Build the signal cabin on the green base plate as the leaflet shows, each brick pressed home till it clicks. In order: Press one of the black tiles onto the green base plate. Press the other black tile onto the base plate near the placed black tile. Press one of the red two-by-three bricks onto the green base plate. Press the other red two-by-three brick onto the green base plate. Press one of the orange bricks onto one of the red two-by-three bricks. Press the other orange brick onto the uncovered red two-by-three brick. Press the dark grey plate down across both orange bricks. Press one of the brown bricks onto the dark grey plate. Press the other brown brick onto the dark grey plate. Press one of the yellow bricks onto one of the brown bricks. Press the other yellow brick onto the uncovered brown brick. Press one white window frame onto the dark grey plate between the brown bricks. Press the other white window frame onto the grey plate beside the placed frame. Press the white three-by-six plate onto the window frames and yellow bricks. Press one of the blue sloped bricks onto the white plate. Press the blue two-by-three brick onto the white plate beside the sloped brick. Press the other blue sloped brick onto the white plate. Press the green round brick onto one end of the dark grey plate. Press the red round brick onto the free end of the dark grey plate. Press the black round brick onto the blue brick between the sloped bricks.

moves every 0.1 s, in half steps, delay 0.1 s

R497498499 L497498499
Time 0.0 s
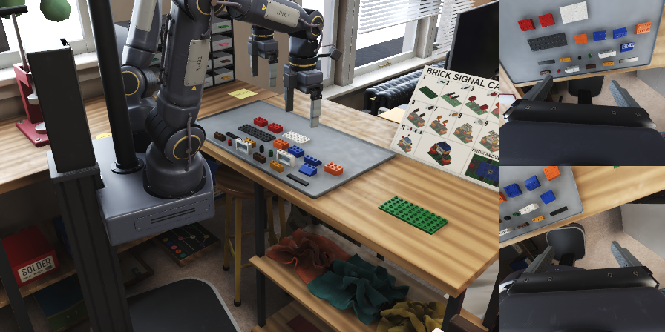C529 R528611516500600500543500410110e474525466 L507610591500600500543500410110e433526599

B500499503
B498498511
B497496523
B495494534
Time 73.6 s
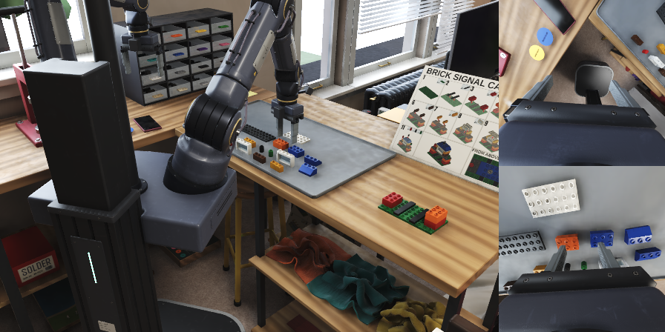C529 R523664598500600499561499421060e510546549 L408610616500600500596500471110e365525556

R485510516
R494504505502500499500
hold
hold
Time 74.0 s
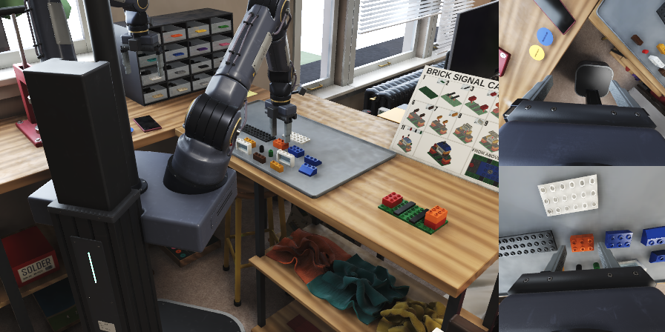C529 R521666601500600500561500421060e509548551 L408610616500600500596500471110e365525556

hold
hold
R501498497
R503498496
hold
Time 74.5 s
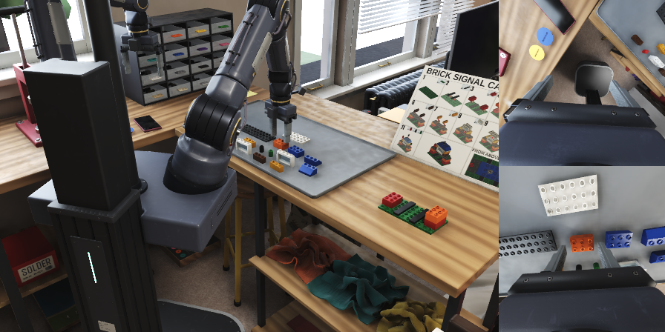C529 R521665601500600500561500421060e509548551 L408610616500600500596500471110e365525556

hold
hold
R499510498
R499522498
R499530498
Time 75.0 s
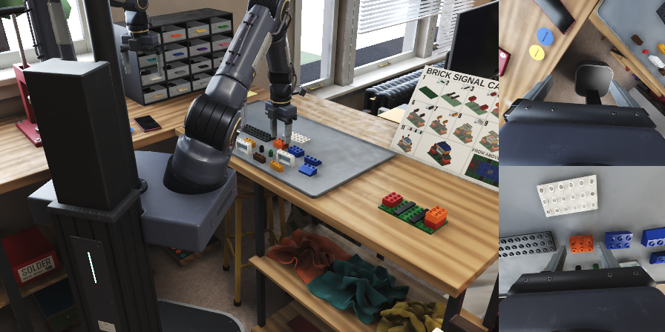C529 R521668601500600500561500421060e509549552 L408610616500600500596500471110e365525556

R500526500
R499516498
hold
hold
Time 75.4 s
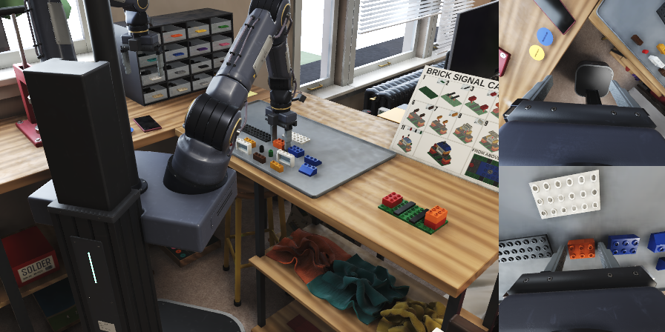C529 R521672601500600500561500421060e510551554 L408610616500600500596500471110e365525556

hold
R500498500500500500460
R500498500500500500460
R499498498500500500460
hold
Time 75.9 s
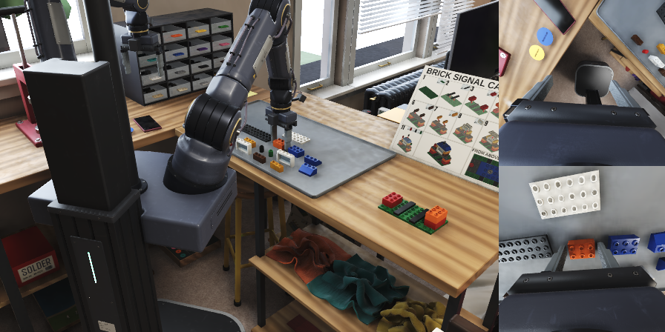C529 R521672601500600500561500421052e510551554 L408610616500600500596500471110e365525556

R499498498500500500460
R499498498500500500490
R501492497500500500490
R502480495500500500490
R514464482500504500500
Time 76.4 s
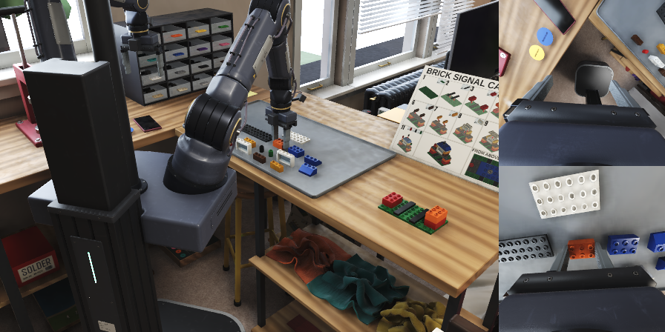C529 R521671601500600500561500421046e510551553 L408610616500600500596500471110e365525556

R527448460500510500500
R543446442500522500500
R552454428500532500500
R556470427500538500500
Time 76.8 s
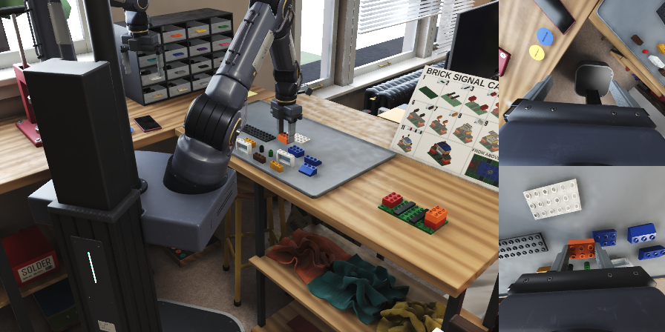C529 R526662594500600500555500416046e511544545 L408610616500600500596500471110e365525556

R556478427500540500500
R554484428500540500500
R555486425500542500500
R555490425500540500500
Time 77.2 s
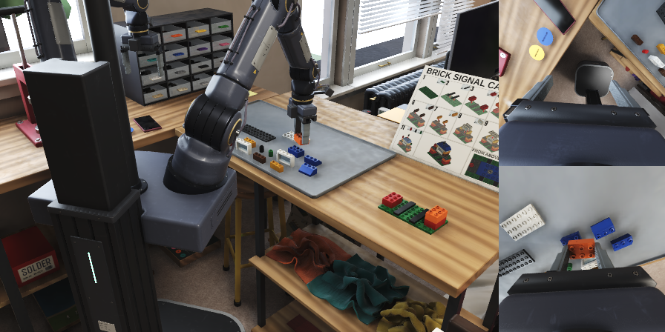C529 R539657577500600500526500403046e514538532 L409610616500600500596500471110e365525556

R556492427500540500500
R556494427500540500500
R555496425500540500500
R557498424499540498500
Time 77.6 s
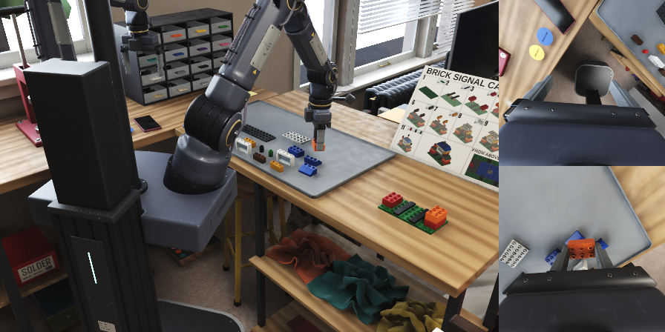C529 R551656562500600500497500400046e517536525 L409610616500600500596500471110e365525556

R556498427499540498500
R556500427500540500500
R555502425500540500500
R555504425500540500500
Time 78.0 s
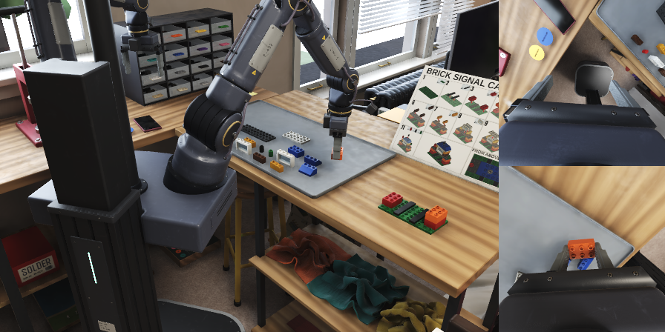C529 R563656547500600500468500405046e520537520 L409610616500600500596500471110e365525556

R554504428500540500500
R554506428500540500500e526514481
R555508425499540498500
R555508425499538498500
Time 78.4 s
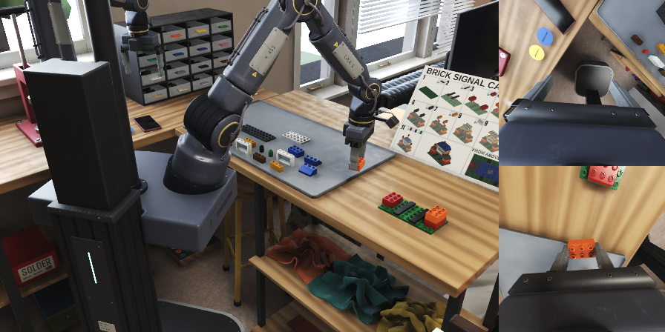C529 R575657531500600500442500419046e526540516 L409610616500600500596500471110e365525556

R557510424500538500500
R555514425500532500500
R552520428500520500500
R543520442499510498500
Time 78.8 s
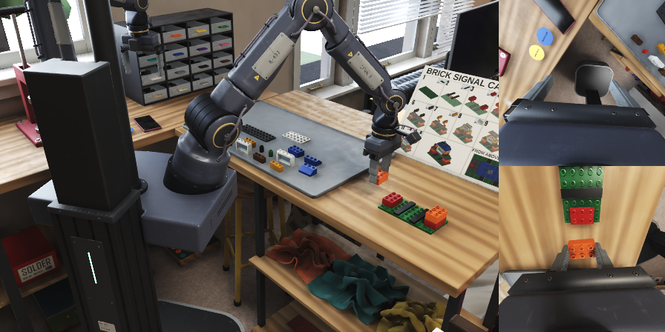C529 R586660516500600500424500435046e533546514 L409610616500600500596500471110e365525556

R527518463
R511512481
hold
hold
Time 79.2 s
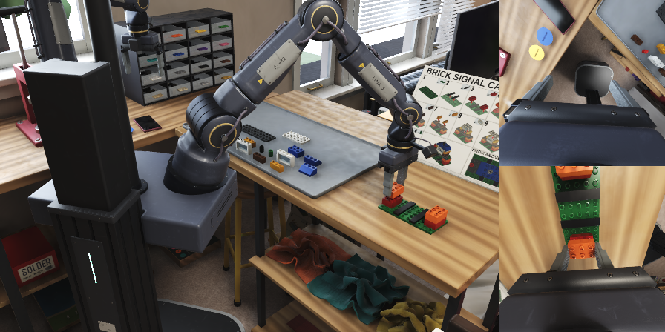C529 R592664509500600500422500437046e536549513 L409610616500600500596500471110e365525556

hold
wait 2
R496498502
hold
hold
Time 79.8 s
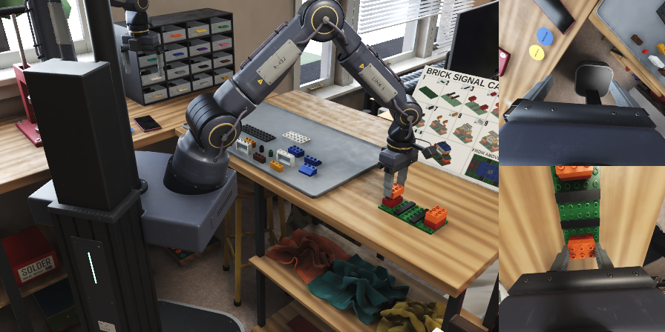C529 R592664509500600500422500437046e536549513 L409610616500600500596500471110e365525556

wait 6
R498500496501502502500
R498504496
hold
R497502499
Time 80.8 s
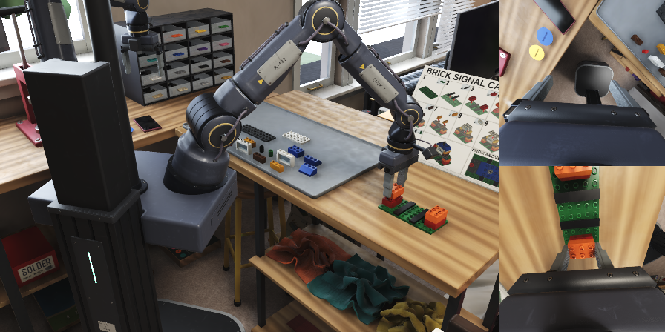C529 R592665509499600500422499438046e537550513 L409610616500600500596500471110e365525556

R497502499
R497502499
R497502499
R497502499
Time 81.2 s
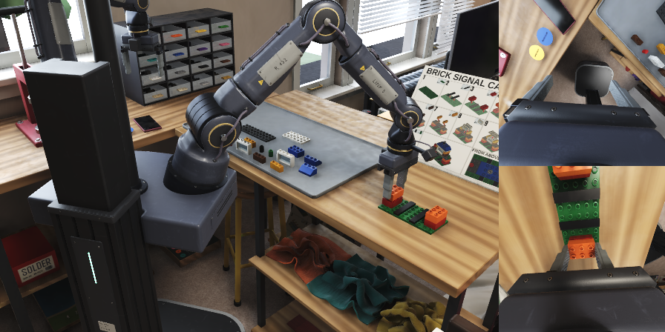C529 R591665509499600500422499438046e537550513 L409610616500600500596500471110e365525556

R497510499
R497518499
R497524499
R497528499
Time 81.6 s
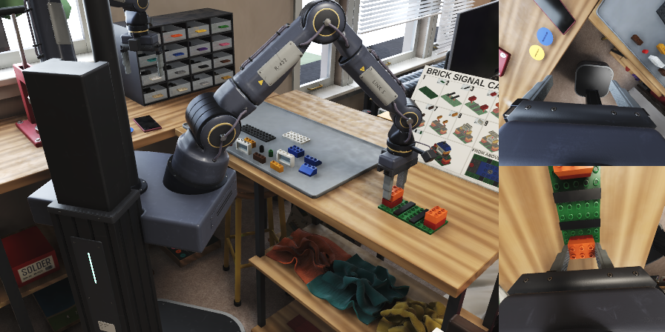C529 R591666509500600500422500438046e538551513 L408610616500600500596500471110e365525556

R497526499
R499524498
R497512499
R497500499
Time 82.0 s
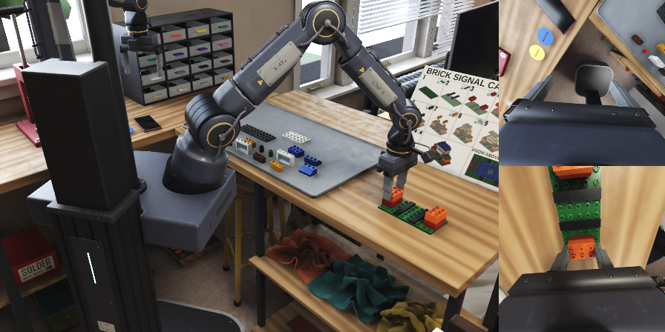C529 R591666509500600500422500438046e538551513 L408610616500600500596500471110e365525556

R497498499
hold
hold
hold
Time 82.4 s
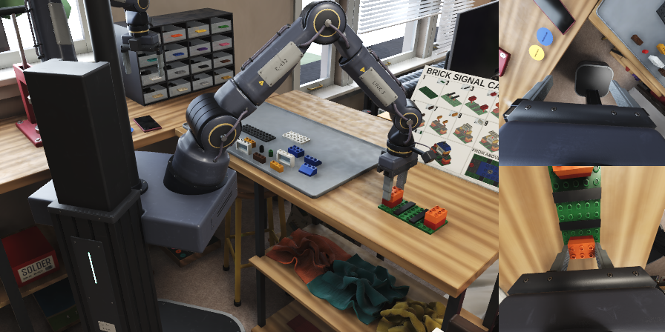C529 R591666509500600500422500438046e538551513 L409610616500600500596500471110e365525556

R499498498500500500514
hold
hold
R497498499
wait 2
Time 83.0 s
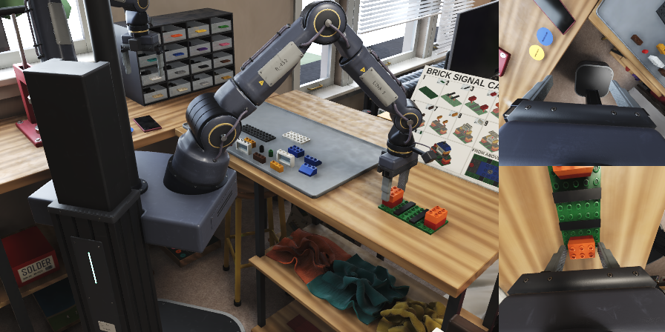C529 R591666509499600500422499438060e538551513 L409610616500600500596500471110e365525556

R497496499
R492492506
R483486519
R466482541
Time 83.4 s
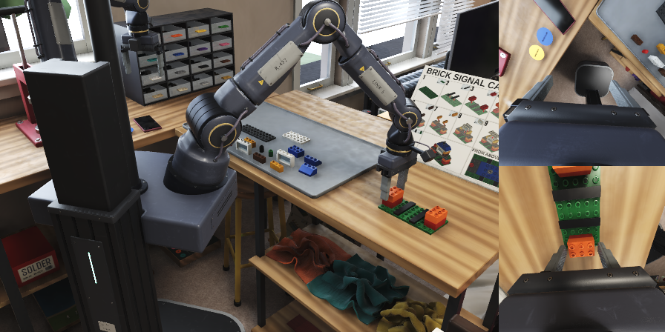C529 R590665511499600500422499438060e536550514 L409610616500600500596500471110e365525556

R453482560
R440486578
R433488583
R429490587
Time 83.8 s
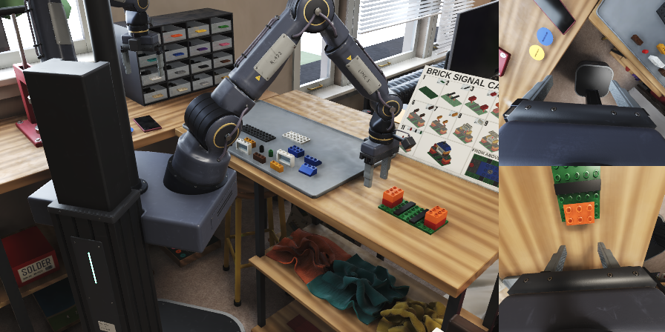C529 R579663526500600500422500438060e529544519 L409610616500600500596500471110e365525556

R428490590500498500500
R430494589
R431496587
R431496587
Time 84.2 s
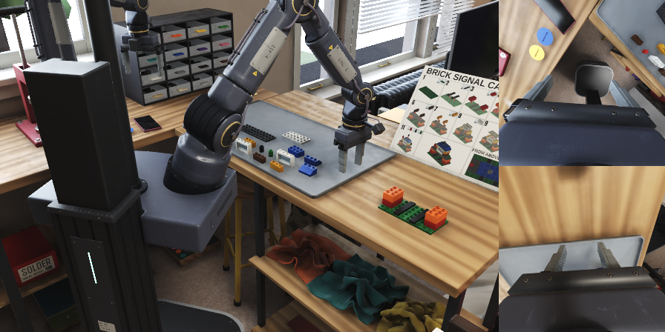C529 R565661544500600500422499437060e521540527 L409610616500600500596500471110e365525556

R430496589
R430496589
R430498589
R430498589502498499500
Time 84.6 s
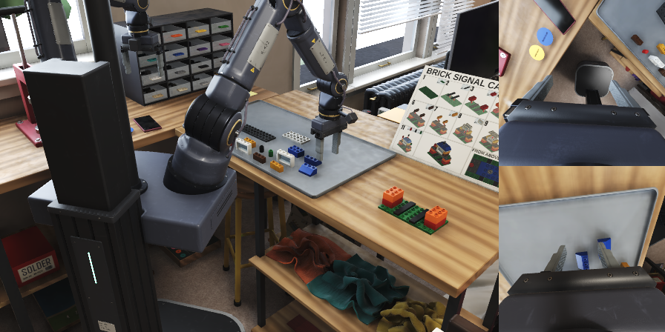C529 R552661561500600499422499437060e515539533 L409610616500600500596500471110e365525556

R430498589
R431498588
R431500587
R431500587500498500500
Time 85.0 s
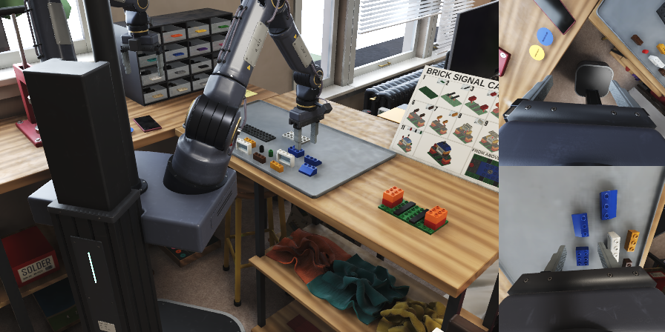C529 R536661582500600500423500437060e503541546 L409610616500600500596500471110e365525556

R431502587
R430502589
R433502587e464526541
R430504589e463530544
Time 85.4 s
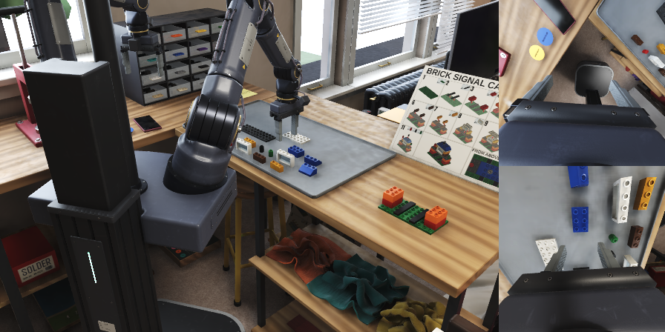C529 R524662598500600499423500436060e496544553 L408610616500600500596500471110e365525556

R432506586
R432506586503498501500
R434508585
R441510575
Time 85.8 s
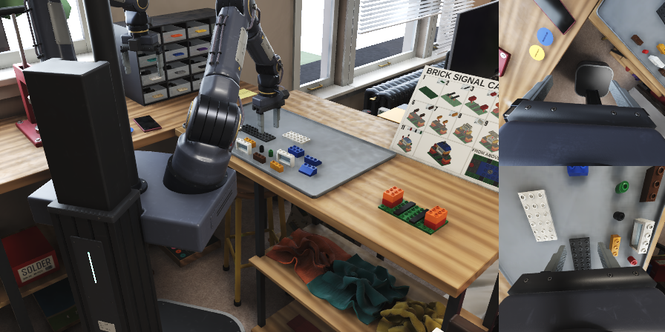C529 R508663619500600500424500435060e486553564 L408610616500600500596500471110e365525556

R451512564500500500500
R467512542
R479512526
R493508508
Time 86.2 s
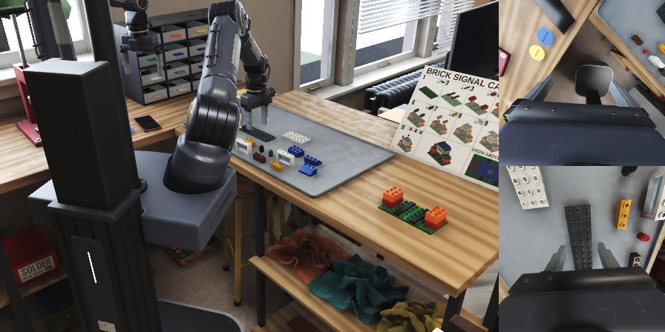C529 R500666629500600500424500435060e481560570 L408610616500600500596500471110e365525556

hold
hold
hold
hold
hold
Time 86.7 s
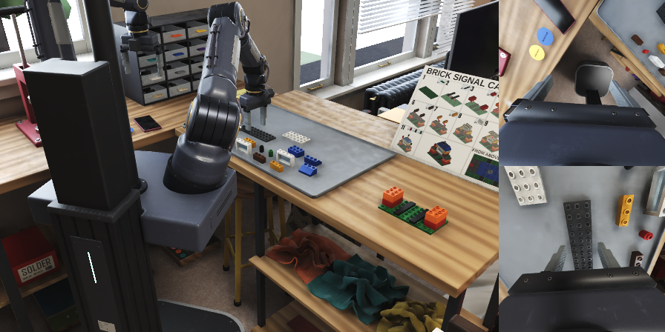C529 R500667630500600500424500435060e481560570 L408610616500600500596500471110e365525556

hold
hold
R501500497
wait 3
R502510499
R502520499
R502528499
R500524500
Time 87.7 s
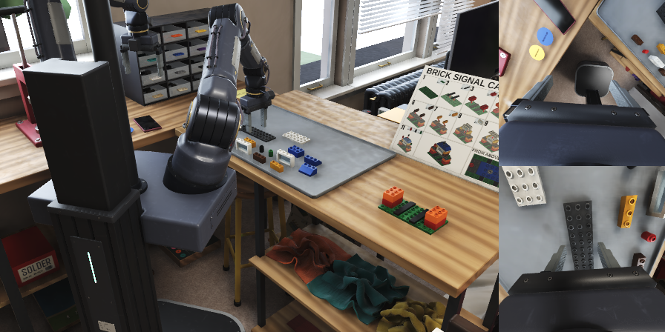C529 R501670630500600500424500435060e482562571 L408610616500600500596500471110e365525556

R501516497
hold
R501500497
hold
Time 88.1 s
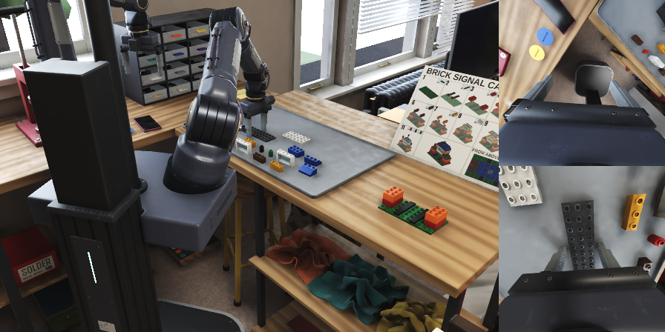C529 R501673630500600500424500435060e482564572 L408610616500600500596500471110e365525556

R499498498500500500460
R499498498500500500460
R499498498500500500460
hold
R501498497500500500460
R501498497500500500490
